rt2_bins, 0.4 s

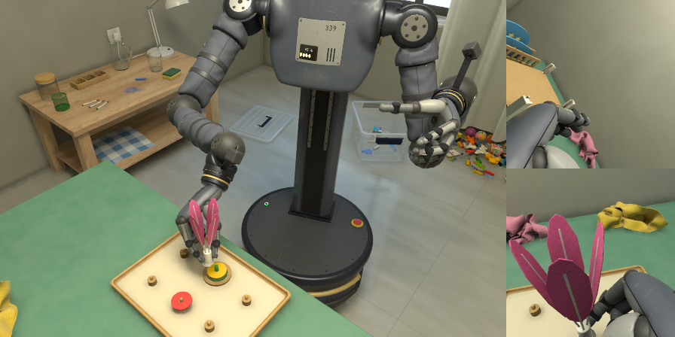R 696 -98 828, 50 44 -75, 65 -76 0, 3, tips 15 33 124, 16 58 125, 7 45 63, -10 43 56, -22 42 51. L 532 217 1086, 55 -83 4, -83 -55 6, 96, tips 15 12 123, 21 -106 124, 4 -106 125, -13 -107 122, -28 -104 102. Camera 1173 157 1446, -76 -25 -61, -31 95 -1

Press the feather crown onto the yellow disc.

0 124 137 122 128 128 128 255 128 128 128 128 128 128 128 128 128 128 128 128 128 128 128 128 128 128 128 128 128 0 128 128 128 128 128 128 128 128 128 128 128 128 128 128 128
